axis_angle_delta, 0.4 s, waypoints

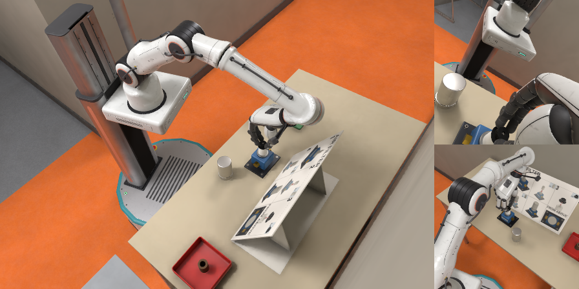R 607 -85 133, -1 0 -100, -90 44 1, 18, tips 20 48 176, 34 85 178, 9 89 178, -14 57 92, -30 56 83. Base. Camera 809 -790 1103, -29 53 -80, 92 38 -9

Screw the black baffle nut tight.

position: 0.0 0.0 -0.2; rotation: 0.00 0.02 -1.00 18.2; gripper: 0.1; thumb: 0.7 3.8 -1.6; index: -0.3 -1.8 -0.7; middle: -0.1 -2.2 -1.0; ring: 0.0 0.0 -0.6; little: 0.1 0.2 -0.5
